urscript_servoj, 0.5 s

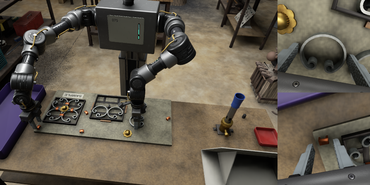R joints 92 26 -116 48 -71 18 24, 656 -378 920, 0 0 -100, -100 -2 0, 38. L joints 101 12 -128 96 -53 7 -91, 522 134 899, 0 0 -100, -99 -10 0, 97. Torso joints 781. Base. Camera 1251 243 1798, -72 -10 -68, -16 99 2
servoj([1.6014, 0.4524, -2.0327, 0.8390, -1.2410, 0.3131, 0.4175]) # right
rq_move(168) # right
servoj([1.7636, 0.2039, -2.2398, 1.6797, -0.9235, 0.1252, -1.5861]) # left
rq_move(30) # left
set_torso([0.781])
set_base([0.000, 0.000, 0.0000])

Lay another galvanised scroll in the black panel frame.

servoj([1.6017, 0.4545, -2.0315, 0.8428, -1.2410, 0.3112, 0.4190]) # right
servoj([1.7846, 0.2083, -2.2302, 1.6934, -0.9352, 0.1395, -1.5801]) # left
rq_move(81) # left
set_base([0.000, 0.000, -0.0001])
